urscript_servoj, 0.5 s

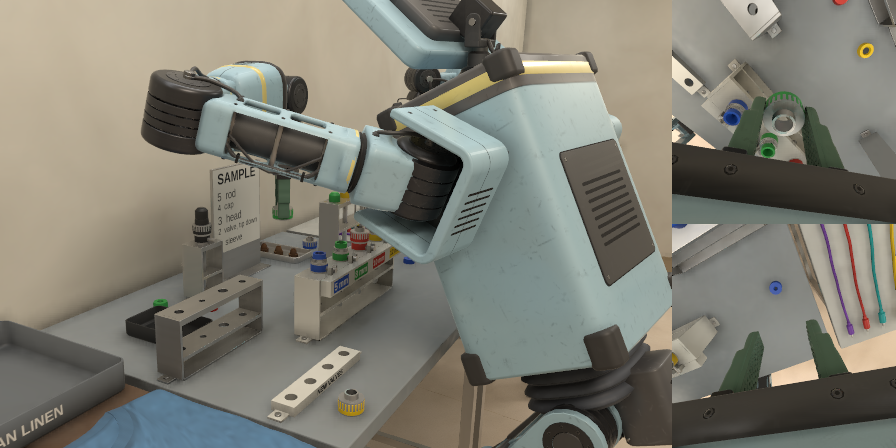R joints 135 64 -90 118 -75 100 -125, 423 -310 244, 0 0 -100, 0 -100 0, 44. L joints 138 46 -96 123 107 -90 128, 401 179 222, 0 1 -100, 78 -63 0, 37. Torso joints 405. Base. Camera -419 1001 501, 62 -74 -26, -76 -65 2
servoj([2.3523, 1.1240, -1.5742, 2.0565, -1.3142, 1.7535, -2.1851]) # right
rq_move(152) # right
servoj([2.4000, 0.8004, -1.6731, 2.1500, 1.8642, -1.5720, 2.2273]) # left
rq_move(170) # left
set_torso([0.405])
set_base([0.000, 0.000, 0.0000])

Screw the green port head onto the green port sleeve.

servoj([2.3538, 1.1227, -1.5732, 2.0559, -1.3131, 1.7545, -2.1840]) # right
servoj([2.4950, 0.5705, -1.6226, 2.2450, 1.9929, -1.4908, 2.7209]) # left
rq_move(186) # left
